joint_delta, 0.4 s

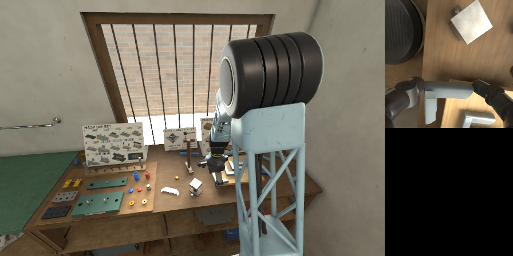R joints -15 16 -23 130 10 35 -17, 528 -47 147, 0 -1 -100, 100 3 0, 71, tips 0 -48 176, 30 98 175, 0 46 178, -30 99 175. Torso joints 447. Base. Head -12 33. Camera 27 184 838, 82 -18 -55, -21 -98 0

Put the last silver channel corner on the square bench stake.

R448499580518474475331485t500509499i500500500m500488498r500500500 B500500500
